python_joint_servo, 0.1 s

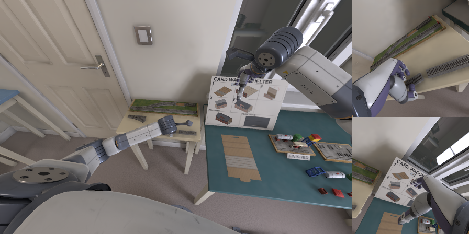R joints 86 31 -67 97 -124 94 -122, 616 -102 307, 0 0 -100, 100 0 0, 96, tips 15 -12 123, 21 106 124, 4 106 125, -13 107 122, -28 104 102. L joints 29 35 -50 114 9 -94 75, 511 184 16, 0 0 -100, -91 -41 0, 15, tips 17 -25 106, 17 -69 108, 6 -43 74, -10 -40 66, -22 -39 60. Torso joints 658. Camera 125 24 608, 64 21 -74, 31 -95 0
right.servo_j([1.505, 0.533, -1.169, 1.697, -2.165, 1.632, -2.122])
right.gripper.move(0.096)
right.move_thumb(0.015, -0.012, 0.123)
right.move_index(0.021, 0.106, 0.124)
right.move_middle(0.004, 0.106, 0.125)
right.move_ring(-0.013, 0.107, 0.122)
right.move_little(-0.028, 0.104, 0.102)
left.servo_j([0.511, 0.614, -0.879, 1.988, 0.158, -1.648, 1.304])
left.gripper.move(0.015)
left.move_thumb(0.017, -0.025, 0.106)
left.move_index(0.017, -0.069, 0.108)
left.move_middle(0.006, -0.043, 0.074)
left.move_ring(-0.010, -0.040, 0.066)
left.move_little(-0.022, -0.039, 0.060)
torso.move(0.658)

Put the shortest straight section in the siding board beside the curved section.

left.servo_j([0.506, 0.613, -0.881, 1.981, 0.153, -1.638, 1.306])
left.gripper.move(0.016)
left.move_thumb(0.017, -0.025, 0.107)
left.move_little(-0.021, -0.039, 0.060)
